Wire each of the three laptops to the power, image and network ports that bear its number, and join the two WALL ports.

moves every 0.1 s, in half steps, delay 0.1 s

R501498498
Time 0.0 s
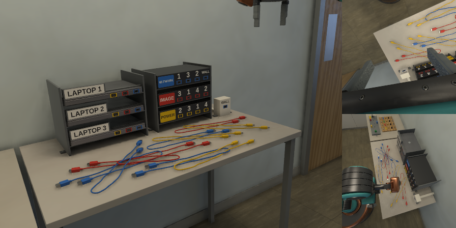C518 R589512532500600500408500461110

E495510
E481535
E463569
E445601
E436620
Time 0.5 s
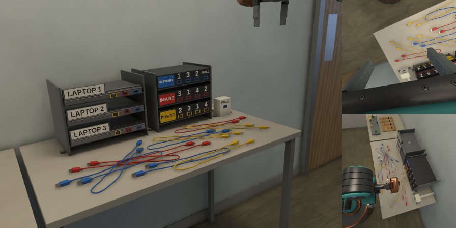C518 R589512532500600500408500461110

E436620
E446600
E465565
hold
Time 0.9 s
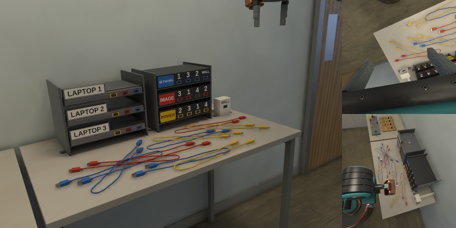C518 R589512532500600500408500461110

hold
hold
hold
hold
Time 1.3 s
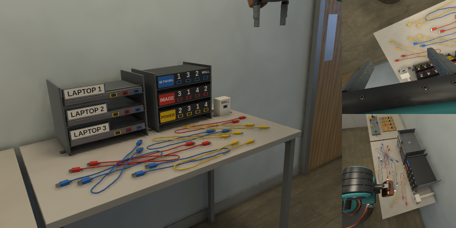C518 R589512532500600500408500461110

hold
R488506497504502502460
R472516494507506503460
R440536492515512506460
R413552490520516508460
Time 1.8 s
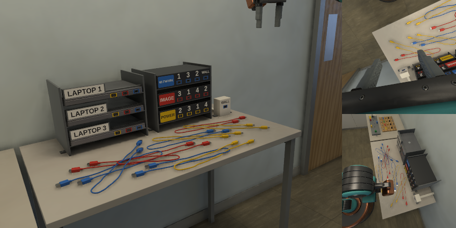C518 R587514532499600502407500462063

R384570488525520508473
R366582488527522508500
R355590486527522507500
R352594486527520508500
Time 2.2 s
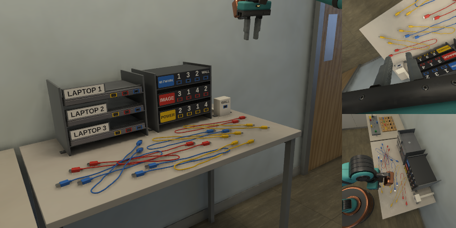C518 R569525531497599515404501472028

R351594484525520509500
R351594485525520508500
R350594484525520505500
R352594485526518505500
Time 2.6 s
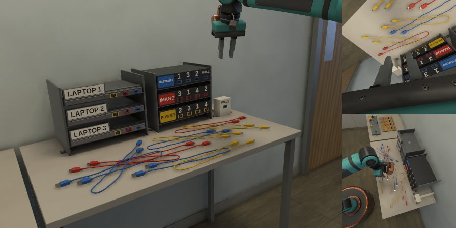C518 R545540529496596529401501484028

R353594484526518504500
R353596486526518503500
R355594485526518503500
R355596485524518502500
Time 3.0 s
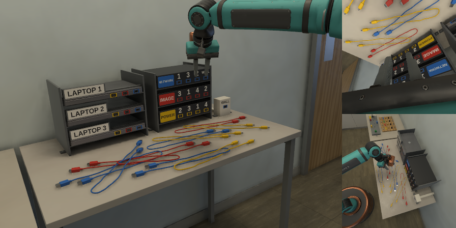C518 R522556527499590543400501494028

R359596485524518503500
R360596487524518502500
R362598487526520500500
R362598488526520499500
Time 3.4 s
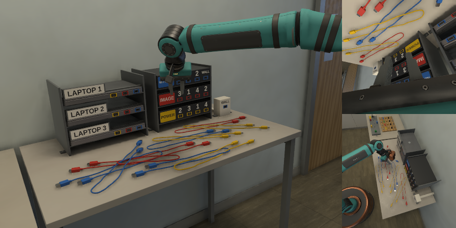C518 R498571525503584554400500505028

R363602488526520498500
R367602490526518498500
R374604491526518497500
R382602493526518496500
